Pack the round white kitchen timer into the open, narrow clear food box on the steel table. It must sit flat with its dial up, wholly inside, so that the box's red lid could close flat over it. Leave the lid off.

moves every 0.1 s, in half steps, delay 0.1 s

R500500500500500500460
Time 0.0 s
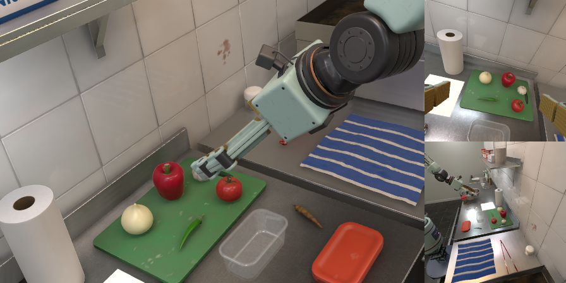C534 R488618431440564548556489582176e600469357

R501502507501498496460
R503506520503496489460
R504512538503496483460
R507518561503496480460
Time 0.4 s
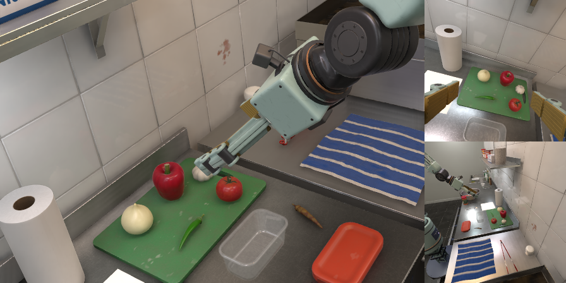C534 R488619434443567548553485583142e600469358

R510524578504492479467
R513526583504488476500
R513524578506484477500
R510522569507480479500
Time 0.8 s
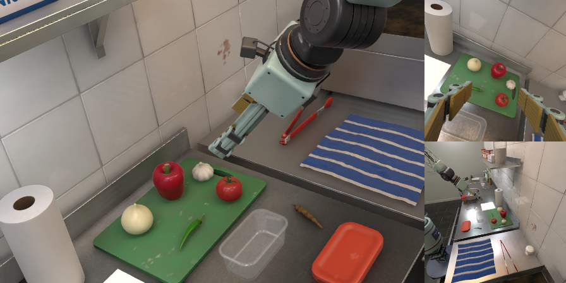C534 R490624450451575545542475587102e595471365

R509520557508478480500
R507514544507480484500
R507512538504482487500
R509514534503484489500
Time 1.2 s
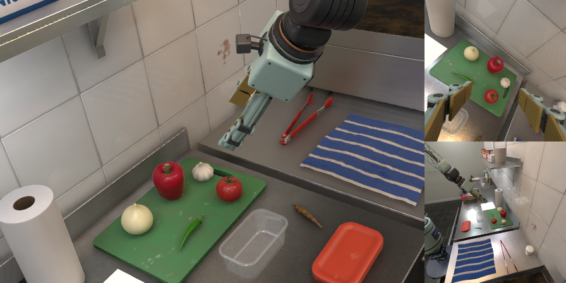C534 R492628463454580539521467592102e590474376

R506512528504486493500
R503506520504488496500
R503506520503488497500
R504508521503488497500
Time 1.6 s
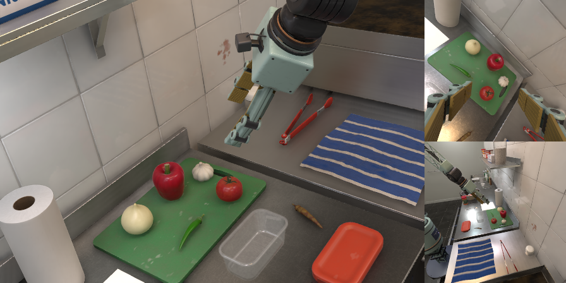C534 R493630468455582536509464593102e589476380

R503506523503486497500
R503508534503478494500
R506514551506470492500
R507518558506466492500
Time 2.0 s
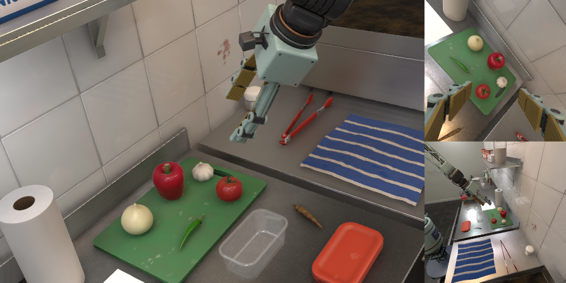C534 R494632476453583530492462592102e588478388

R506516557507466493500
R507516558508466494500
R507516558511466497500
R509516557513466496500
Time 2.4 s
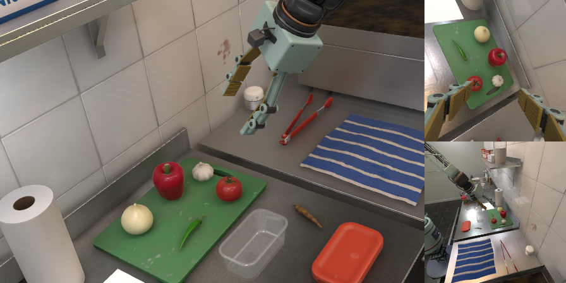C534 R495636487451584523468459585102e587482398

R506516557513468496500
R504516558514468497500
R507518558516468496500
R510516558516468496500
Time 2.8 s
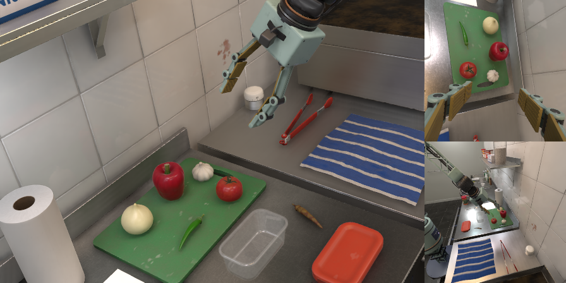C534 R497640501448584517444452567102e585489413

R507518558516468496500
R506518559517470497500
R506516557518470496500
R507516558518472493500
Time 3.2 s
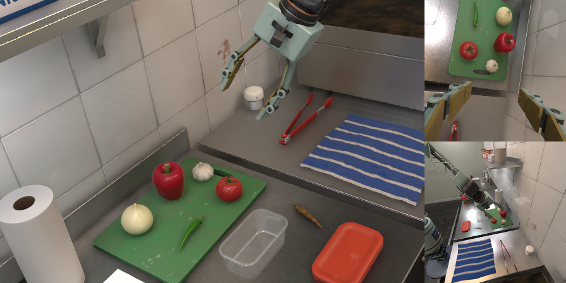C534 R498644514448584514427448545102e585495424

R507518558517472491500
R507518558517472491500
R509516559518472493500
R509518559518472493500
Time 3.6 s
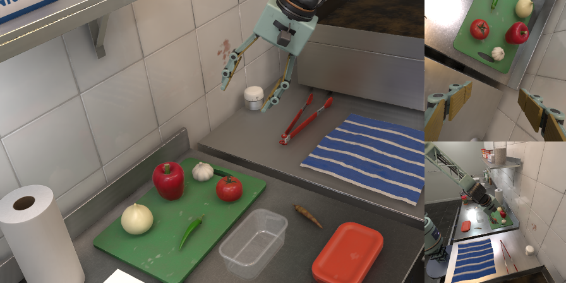C534 R500647527450586512416449520102e583502434

R507518558517472491500
R506518557518472490500
R509516557518472490500
R507518558517472489500
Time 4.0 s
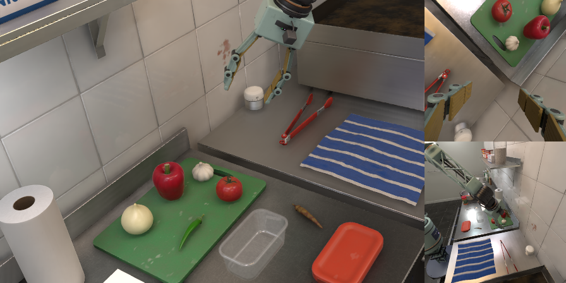C534 R502651540454588512411455494102e582509442

R507518558518472487500
R507518558520472489500
R509518557518472487500
R507518558518472487500
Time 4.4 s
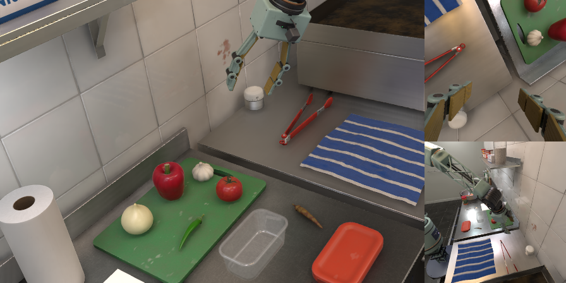C534 R504655553460591513412466468102e579517450

R504518558518474487500
R507516558518474487500
R507518558517472486500
R507518561516474487500
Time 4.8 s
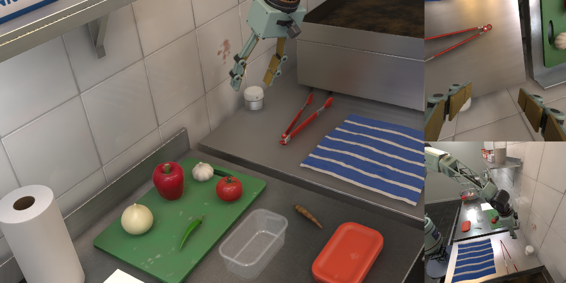C534 R505659566467593515419480445102e577526457

R507520564517476489500
R509522571517478489500
R509524579516480490500
R511526582514484491500
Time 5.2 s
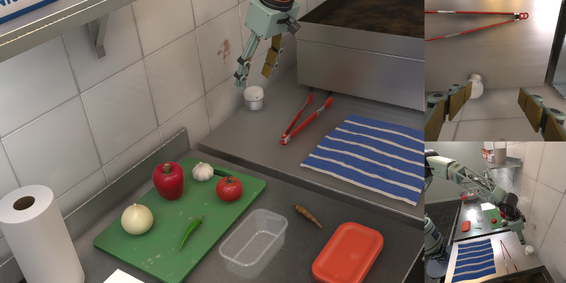C534 R507663579471594518428491431102e575534463

R511524576511488494500
R506518557510492496500
R504512535507494499500
R500502514506498500500
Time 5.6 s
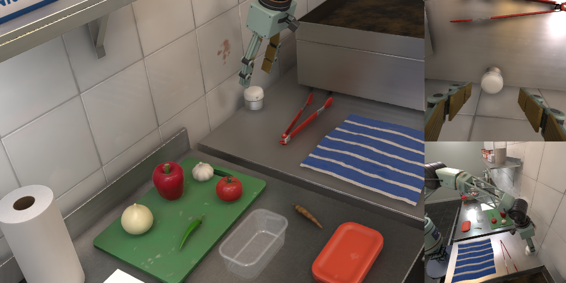C534 R509668593474594520435499424102e574548473

hold
R499500499
hold
R500502500
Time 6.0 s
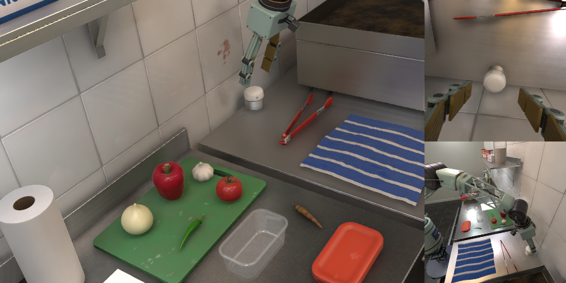C534 R509668594474594522435500424102e574549473

R497512503
R496526504
R493550507
R490564510
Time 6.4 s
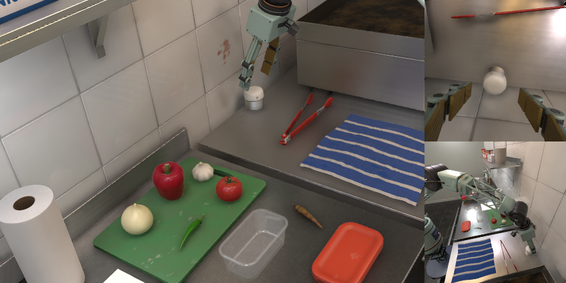C534 R508674595474594522435500424102e573553475

R490566510
R493560507
R494542506
R496530504
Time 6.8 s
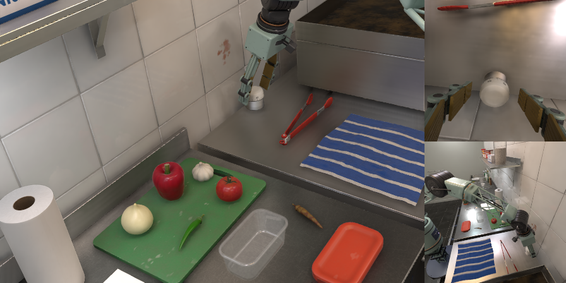C534 R507687597474594522435500424102e571561479

R499512501503500500500
R500502500
R500500500
hold
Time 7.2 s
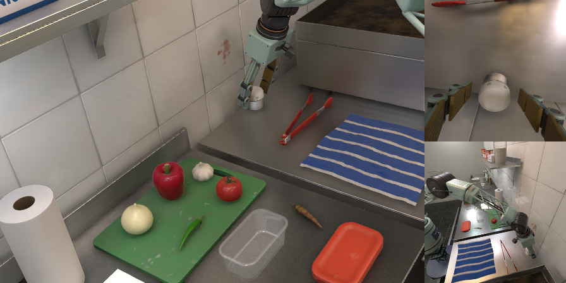C534 R506688597474594523435501424102e570561479

R500500500500500500460
R500500500500500500460
R500500500500500500460
R500500500500500500460
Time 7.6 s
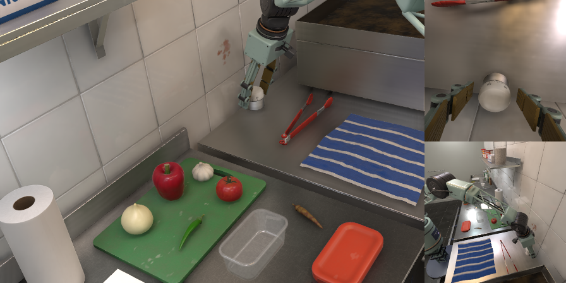C534 R506688597474594523435501424082e570561479

R500500500500500500473
hold
hold
hold
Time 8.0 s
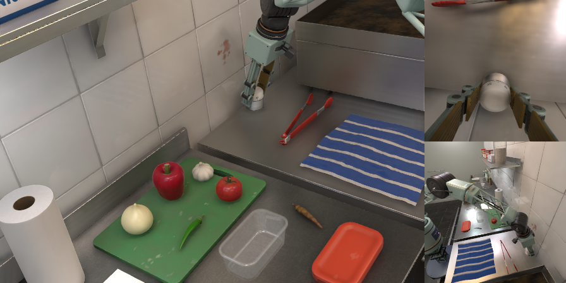C534 R506688597474594523435501424061e570561479

R500500500500500500493
R500500500500500500504
hold
hold
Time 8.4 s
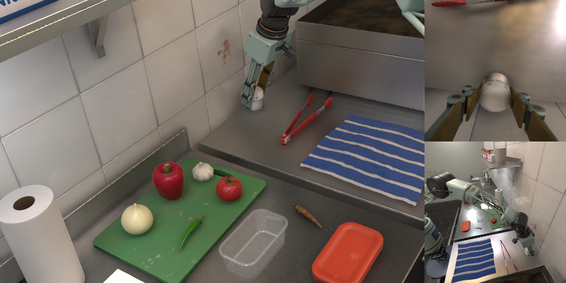C534 R506688597474594523435501424060e570561479

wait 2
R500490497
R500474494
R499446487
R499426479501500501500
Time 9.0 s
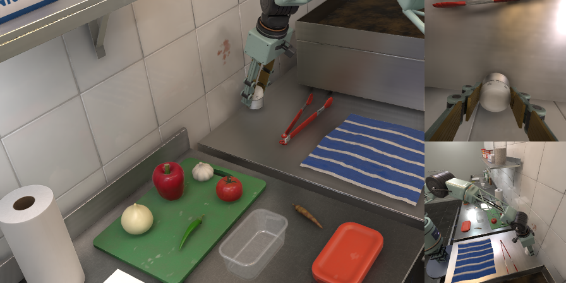C534 R506686597474594523435501424060e571559478

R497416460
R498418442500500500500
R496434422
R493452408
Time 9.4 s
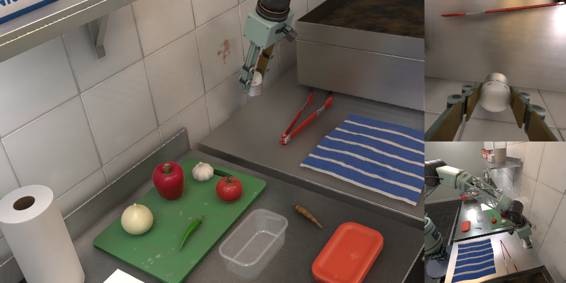C534 R506669589473593525435502424060e572543469

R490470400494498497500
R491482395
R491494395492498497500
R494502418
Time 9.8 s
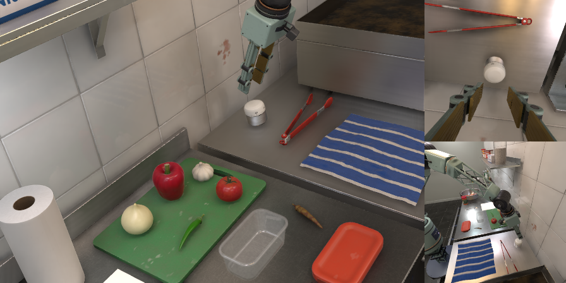C534 R504661567473593525435502424055e573524454

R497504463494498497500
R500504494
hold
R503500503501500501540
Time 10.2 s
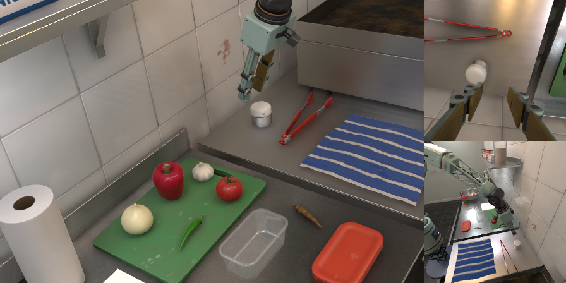C534 R504662557474594523436501423055e572520449

R507500510503502500540
R514508523500502500540
R520520534499502501540
R523530540500502500527
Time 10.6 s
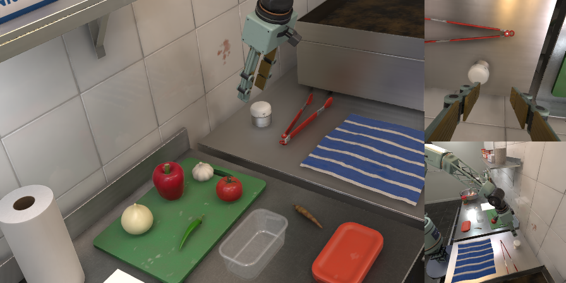C534 R505663560474593524435501424082e573522452

R520536537500502500500
R511544531500504500500
R509550525499504499500
R504552521
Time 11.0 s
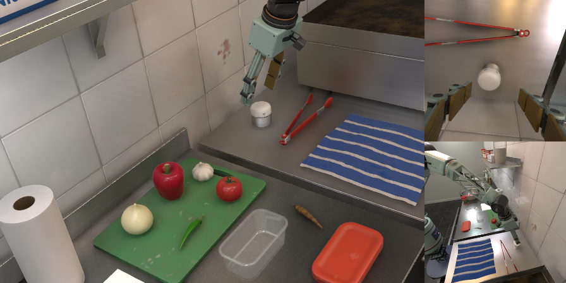C534 R509670567474594523434500425102e574527457

R501556518500502500500
R500552514
R497550511
R496544507
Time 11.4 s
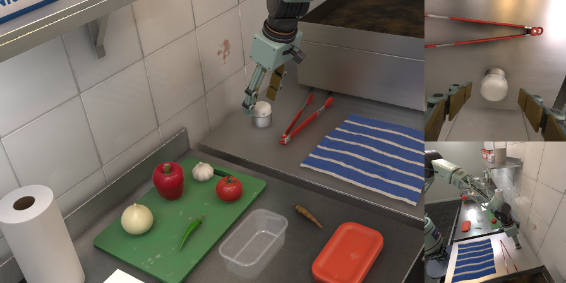C534 R510683571475594522433500426102e571538465

R494534506
R497520503
hold
R500504500
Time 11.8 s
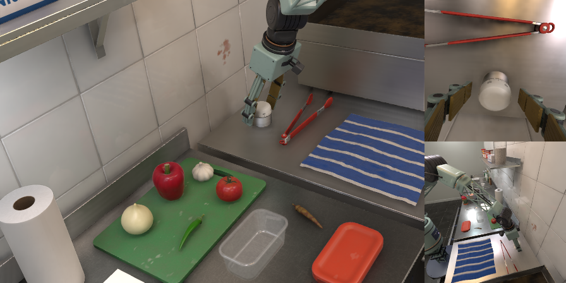C534 R509690573475594523433500426102e570541466

hold
hold
R500500500500500500460
R500498500500500500460
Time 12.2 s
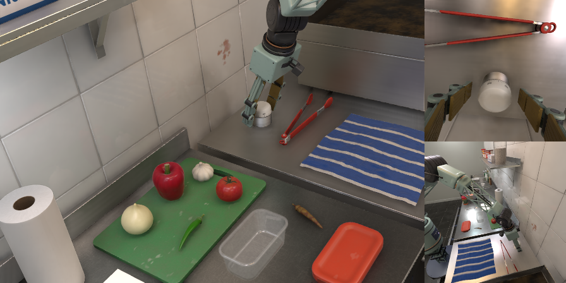C534 R509690573475594523432500426102e570541466

R500500500500500500460
R500500500500500500462
hold
hold
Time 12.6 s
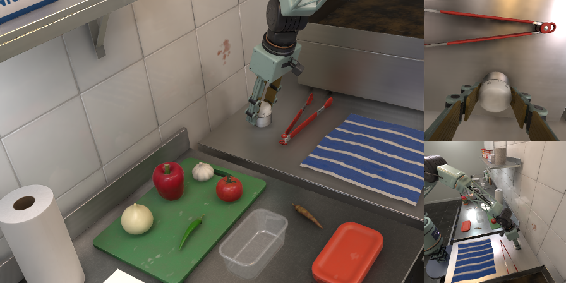C534 R509690573475594523432500426061e570541466

hold
hold
R500500500500500500493
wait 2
R500488497
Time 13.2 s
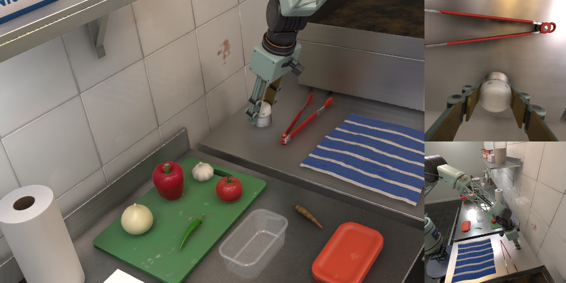C534 R509690573475594523432500426060e570541466

R500474494
R500448489
R499428482501500501500
R496414465
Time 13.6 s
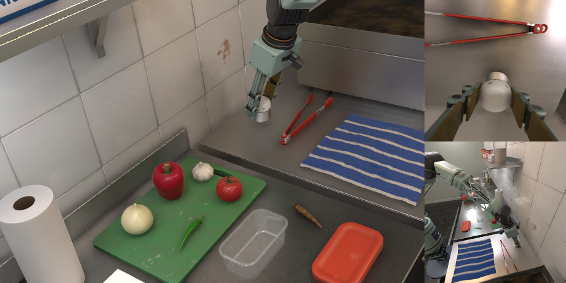C534 R508680570474594524432500426060e572534462

R494416446500500500500
R491432426
R490446411499498499500
R487466402497498497500
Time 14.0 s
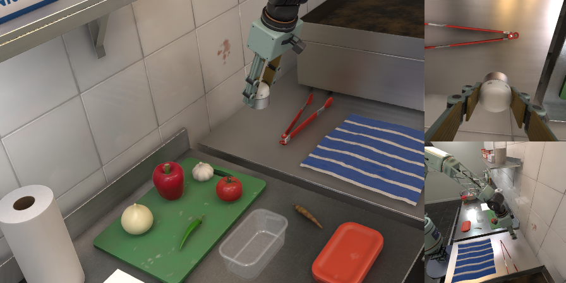C534 R507666558474593526432501426060e573522452

R487482397494498497500
R487494394493496496500
R488498393
R487500394494498497500
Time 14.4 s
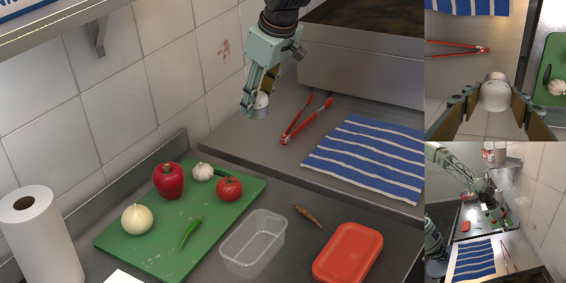C534 R504662532475593525433502425060e572507434

R487504394494498497500
R488502395494496497500
R487502394
R488502395496496499500
